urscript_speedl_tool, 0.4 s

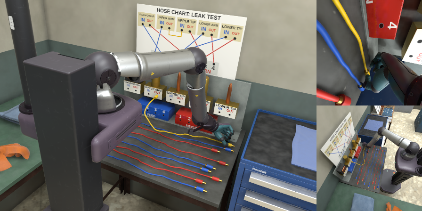R 394 791 1115, 64 67 -37, 42 9 90, 14, tips 17 26 106, 17 68 108, 6 44 74, -10 40 66, -21 39 60. Base. Camera 802, 2 47 88, 100 -5 0

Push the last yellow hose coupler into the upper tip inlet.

speedl(in_tool([0.000, 0.013, -0.002, -0.11, -0.02, -0.05]), a=5)
rq_move(216)
set_thumb([0.000, 0.000, 0.000])
set_index([0.000, 0.000, 0.000])
set_middle([0.000, 0.000, 0.000])
set_ring([0.000, 0.000, 0.000])
set_little([0.000, 0.000, 0.000])
set_base([0.000, 0.000, 0.000])
